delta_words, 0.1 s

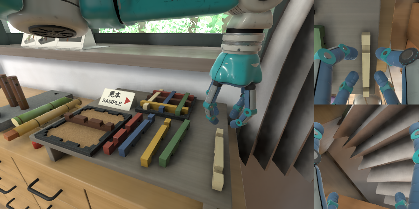R 344 136 200, 5 59 80, 99 4 -9, 126, tips 0 -73 123, 72 0 123, 0 72 123, -72 0 123. L 139 157 269, 0 100 1, 92 -1 40, 36, tips 0 25 123, 25 0 123, 0 -25 123, -24 0 123. Base. Camera 316, 0 44 90, 100 0 0

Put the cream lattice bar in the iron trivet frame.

R right 0t500500500i500500500m500500500r500500500 L left 1 down 23 away 2 cw 1 open 1t500500500i500500500m500500500r500500500 B500500500
